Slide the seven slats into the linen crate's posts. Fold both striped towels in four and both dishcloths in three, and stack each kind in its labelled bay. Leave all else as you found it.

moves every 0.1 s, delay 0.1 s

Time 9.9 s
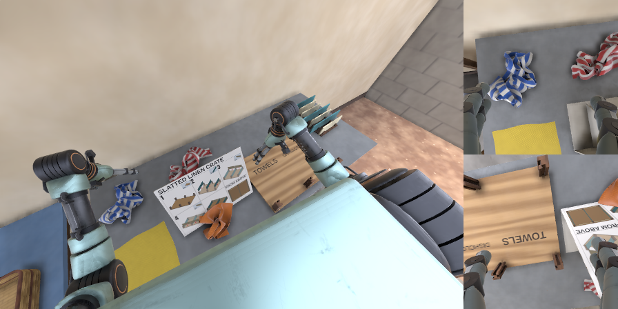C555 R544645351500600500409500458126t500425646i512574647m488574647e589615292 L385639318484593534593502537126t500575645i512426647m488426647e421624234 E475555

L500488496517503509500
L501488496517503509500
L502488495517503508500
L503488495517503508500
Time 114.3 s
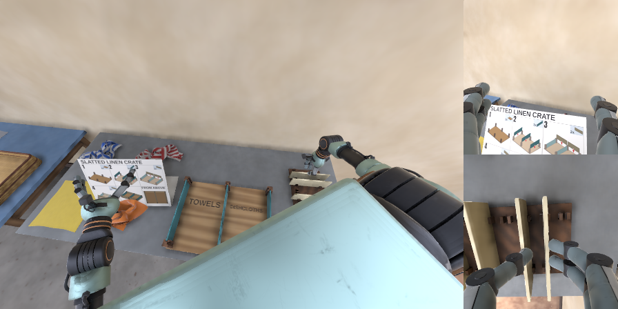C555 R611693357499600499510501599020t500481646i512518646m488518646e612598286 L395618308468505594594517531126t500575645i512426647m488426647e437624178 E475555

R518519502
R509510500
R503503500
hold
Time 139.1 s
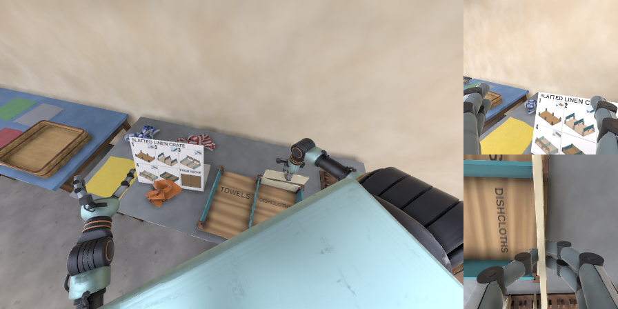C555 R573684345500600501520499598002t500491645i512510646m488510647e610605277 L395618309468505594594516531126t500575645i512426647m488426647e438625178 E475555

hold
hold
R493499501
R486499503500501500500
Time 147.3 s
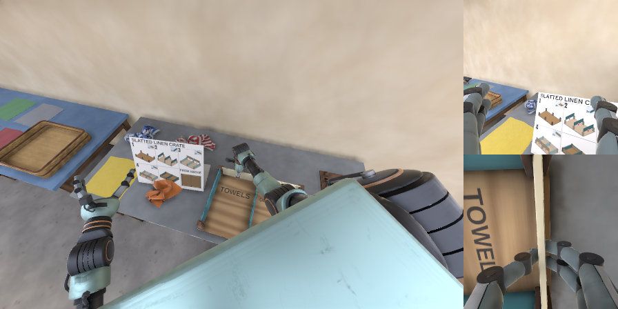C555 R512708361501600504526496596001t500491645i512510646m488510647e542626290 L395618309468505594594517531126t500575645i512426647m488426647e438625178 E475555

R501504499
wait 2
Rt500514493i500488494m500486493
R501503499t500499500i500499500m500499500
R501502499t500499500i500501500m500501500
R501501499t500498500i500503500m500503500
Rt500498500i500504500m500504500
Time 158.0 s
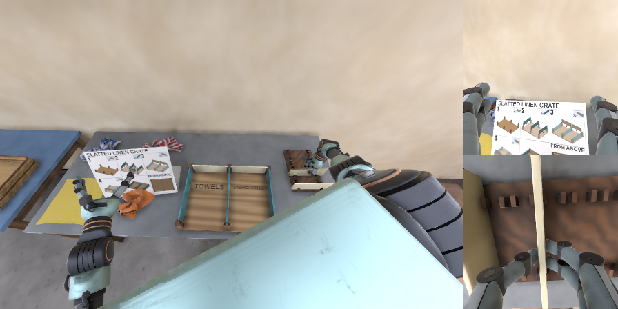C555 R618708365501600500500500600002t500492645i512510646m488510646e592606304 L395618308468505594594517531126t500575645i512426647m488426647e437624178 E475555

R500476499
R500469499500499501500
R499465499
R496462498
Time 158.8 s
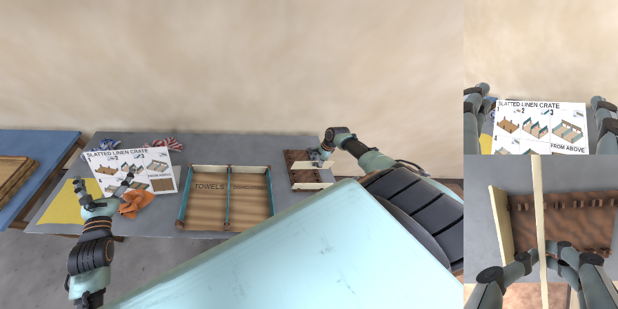C555 R614685364500600500499500600002t500492645i512510646m488511646e612596291 L395618309468504595594517531126t500575645i512426647m488426647e437624178 E475555

R482498493
R478499491500501500500
R475499490
R471499489
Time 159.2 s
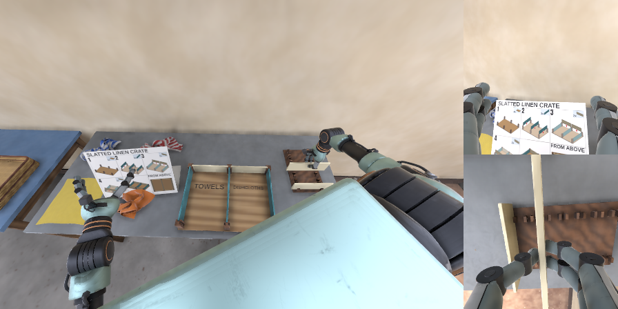C555 R606684361500600501501499600002t500492645i512510646m488510646e614595288 L395618308468505594594517531126t500575645i512426647m488426647e437624178 E475555

R468499489500501501500
R464499487
R462499486501501500500
R458499485
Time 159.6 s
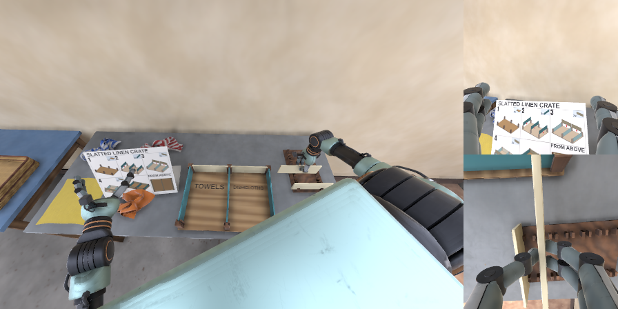C555 R594684356500600501502499600002t500492645i512510646m488511646e614597285 L395618308468505594594517531126t500575645i512426647m488426647e437624178 E475555

R456499485
R458499486
R462499487
R472499491500501500500
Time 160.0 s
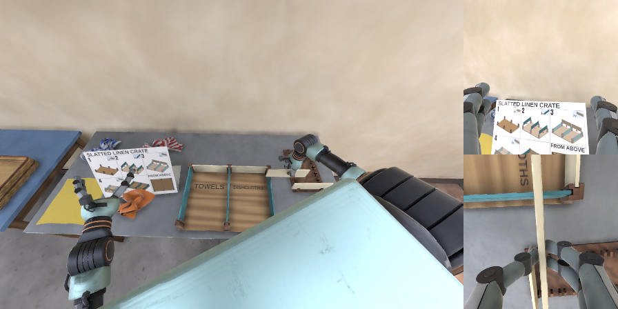C555 R575684350500600502502498600002t500492645i512510646m488511646e609605280 L395618308468505594594517531126t500575645i512426647m488426647e437625178 E475555

R481500493
R491500496
hold
hold
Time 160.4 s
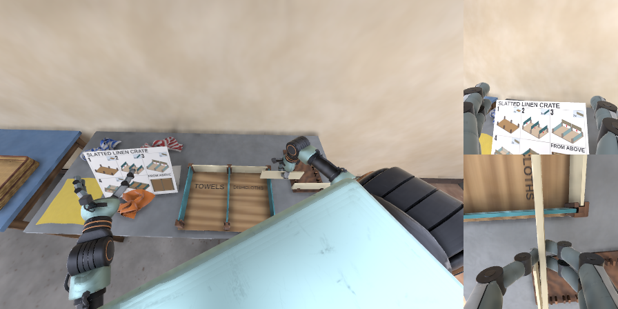C555 R568684348500600502503498600002t500492645i512510646m488511646e604610278 L395618308468505594594517531126t500575645i512426647m488426647e437625178 E475555

B499501500
Rt500526484i500476488m500478489 B493507500
B482517501
B471526503
B465529503
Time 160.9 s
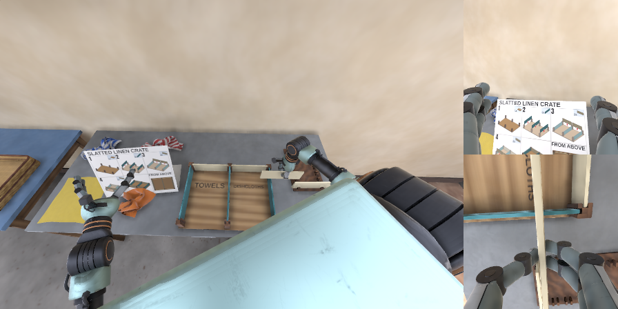C555 R568685346500600501503499600002t500492645i512510646m488510646e603610275 L395618308468505594593517531126t500575645i512426647m488426647e437624175 E475555

B469526503
B479518502
hold
hold
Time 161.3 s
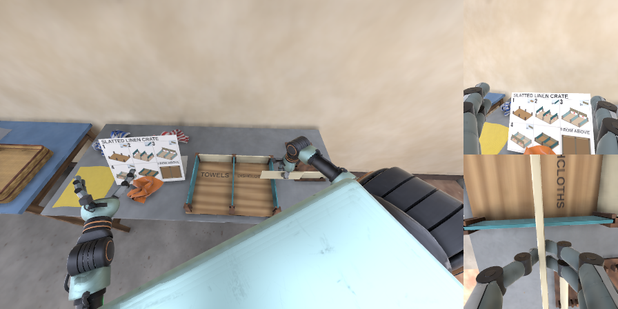C554 R568683349500600502503498600002t500492645i512510646m488510646e605610281 L396618309468504595594516531126t500575645i512426647m488426647e438625181 E475555

hold
hold
hold
hold
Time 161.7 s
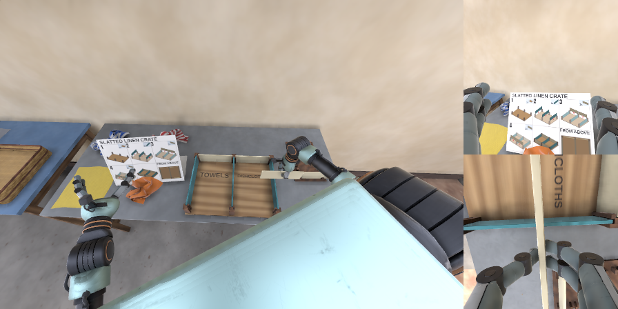C555 R568684347500600501503499600002t500492645i512510646m488510646e604610276 L395618308468505594593517531126t500575645i512426647m488426647e437624176 E475555

hold
hold
hold
hold
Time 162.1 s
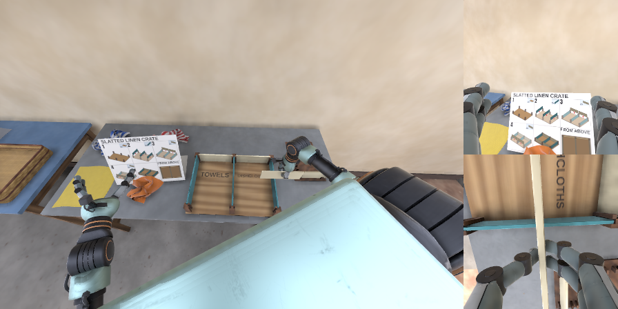C555 R568684348500600502503498600002t500492645i512510646m488510646e604610278 L395618309468505594594517531126t500575645i512426647m488426647e437624178 E475555

R496499496
R490498493
R484499489
R480500485
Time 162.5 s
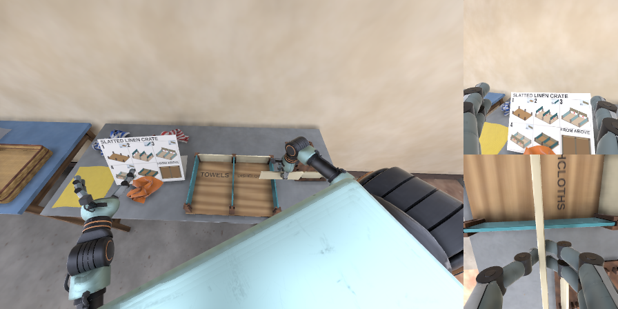C555 R566684347500600501503499600002t500492645i512510646m488510646e603611277 L395618309468505594594517531126t500575645i512426647m488426647e437625178 E475555

R474500480501500500500m500477488
R471499476
R470499474
R471500474
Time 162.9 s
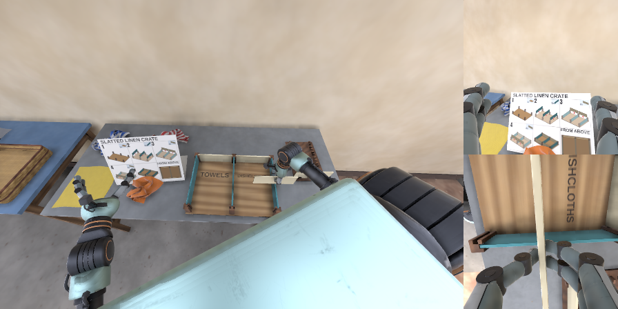C555 R556684339500600503503497600002t500492645i512510646m488510646e597617270 L395618308468505594594517531126t500575645i512426647m488426647e437625178 E475555

R473500474
R475500473501500500500
R476500471
R477500470
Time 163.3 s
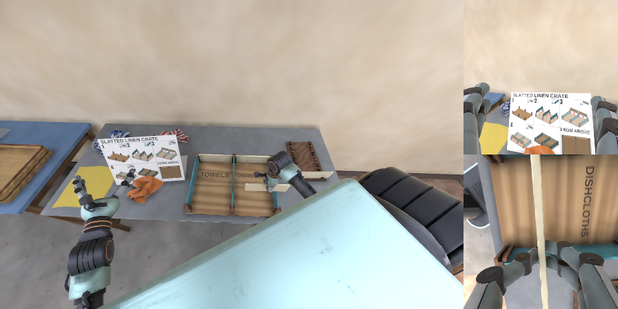C555 R544684328500600503503497600002t500492645i512510646m488510646e587624259 L395618308468505594594517531126t500575645i512426647m488426647e437625178 E475555

R478502469
R479505469
R483506472
R487506476
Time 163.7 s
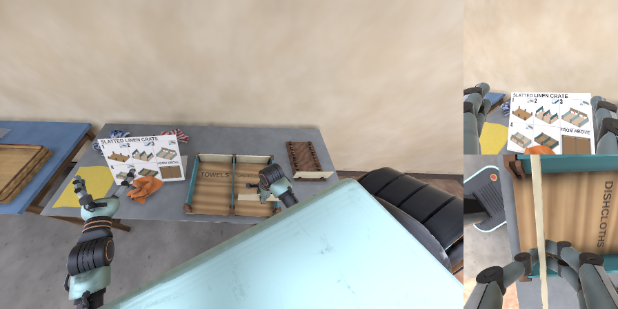C555 R535685315500600504503496600002t500492645i512510646m488510646e573627243 L395618309468505594594517531126t500575645i512426647m488426647e438625178 E475555

R491505481
R494503488
R497501494
R499500498
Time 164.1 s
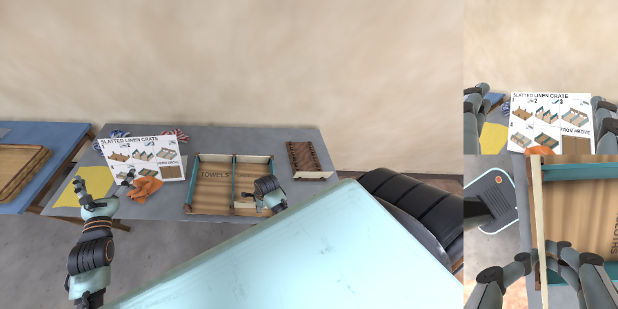C555 R531687307500600504503496600002t500492645i512510646m488510646e564626233 L395618309468505594594517531126t500575645i512426647m488426647e438625178 E475555

hold
hold
R500501500500501500500
R500502500
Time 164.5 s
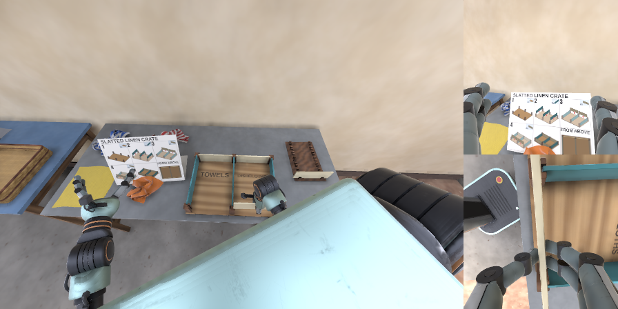C555 R530687306500600503503497600002t500492645i512510646m488510646e563626232 L395618309468505594594517531126t500575645i512426647m488426647e437625178 E475555

R500503501500501499500
R500503501500501499500
hold
hold
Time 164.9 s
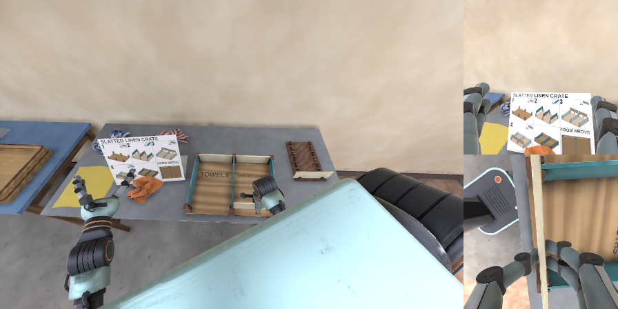C555 R530689307501600503505497600002t500492645i512510646m488510646e562626233 L395618309468505594594517531126t500575645i512426647m488426647e437625178 E475555

hold
R500500499
R500502499
R500503500
R500503500
R500503500
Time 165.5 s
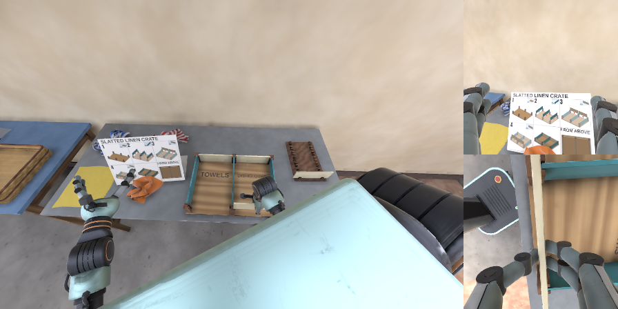C555 R530689307501600503505497600002t500492645i512510646m488510646e562626233 L395618309468505594594517531126t500575645i512426647m488426647e437625178 E475555

R500503500
R500503500
R501503500
R500503500
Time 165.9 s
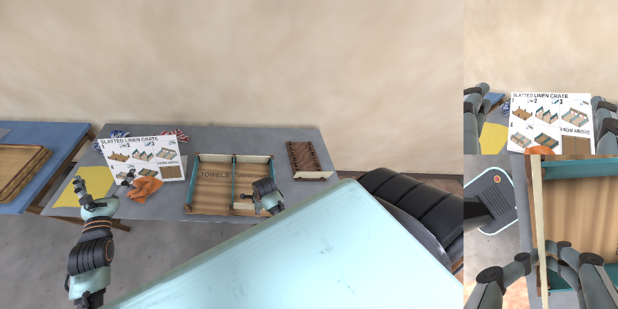C555 R530691307501600504505496600002t500492645i512510646m488510646e562626233 L395618309468505594594517531126t500575645i512426647m488426647e437625178 E475555

R500503499
R499502500
hold
hold
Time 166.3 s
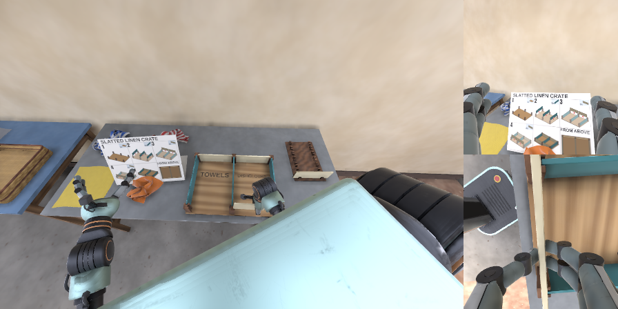C555 R531692307501600503505496600002t500492645i512510646m488510646e563626233 L395618309468505594594517531126t500575645i512426647m488426647e437625178 E475555

hold
R499500500
R500500500
hold
R501499500
hold
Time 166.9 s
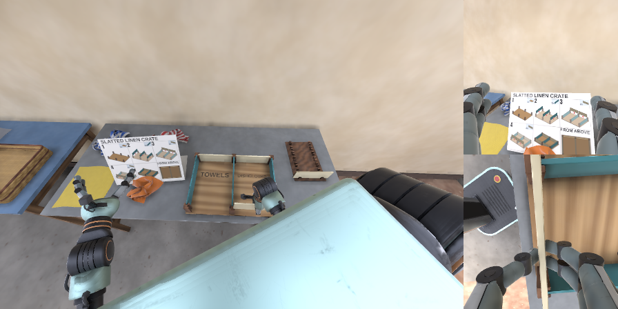C555 R531692307501600503505496600002t500492645i512510646m488510646e563626233 L395618309468505594594517531126t500575645i512426647m488426647e437625178 E475555

hold
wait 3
R501500500
hold
hold
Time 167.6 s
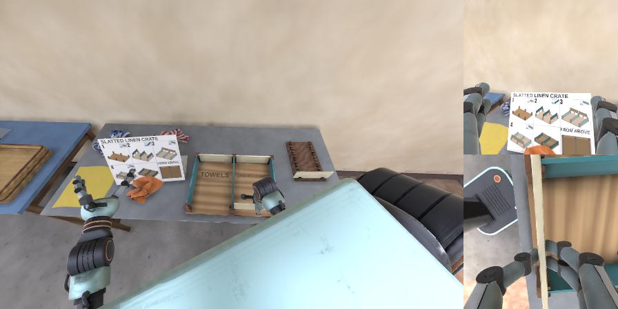C555 R531692307501600503505497600002t500492645i512510646m488510646e564626233 L395618309468505594594517531126t500575645i512426647m488426647e438625178 E475555

R500501500
R500502500
R500503500
R500504500
R500504499
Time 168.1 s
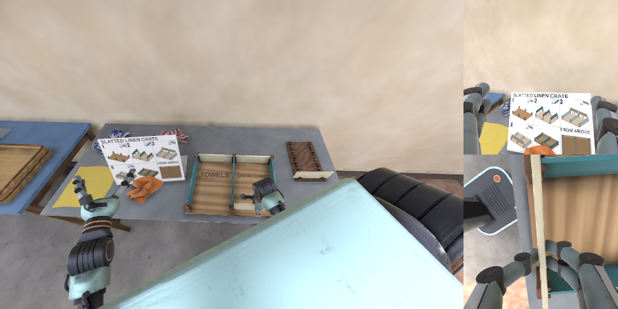C555 R531692307501600503505496600002t500492645i512510646m488510646e563626233 L395618309468505594594517531126t500575645i512426647m488426647e437625178 E475555

R501504499
hold
hold
hold
